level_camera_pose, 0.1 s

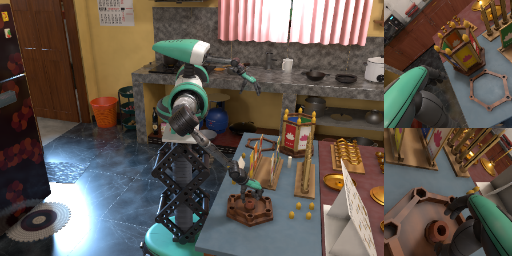R 260 963 1346, 1 100 -2, 91 0 41, 54, tips 16 12 124, 24 81 125, 6 81 125, -10 40 66, -22 39 59. L 364 697 2135, 0 100 -1, -95 0 31, 96, tips 15 12 123, 21 -106 124, 4 -106 125, -13 -107 122, -28 -104 102. Base. Camera 1031, -1 40 92, 100 2 0
R565741586501600498591500541054t500500500i500500500m500500500r500500500l500500500 L591674784500600499405500531096t500500500i500500500m500500500r500500500l500500500 B500500500

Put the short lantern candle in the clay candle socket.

R565741586501600498591500542054r500500499 L591675784499600499405500531096
